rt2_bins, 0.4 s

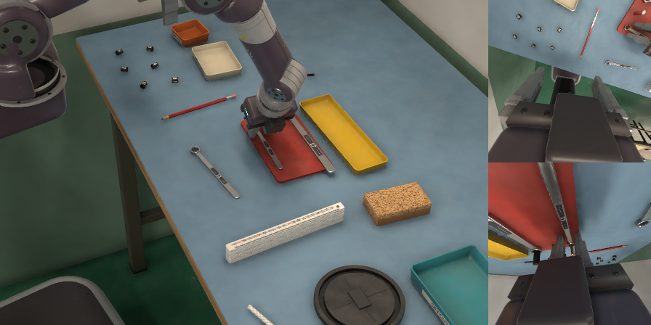R 515 -175 26, 10 48 -87, -98 20 0, 22. L 412 35 237, 0 0 -100, 0 -100 0, 94. Camera -221 -1220 1069, 42 62 -66, 83 -55 1

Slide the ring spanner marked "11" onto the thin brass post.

0 127 128 145 128 128 128 196 128 128 128 128 128 128 0
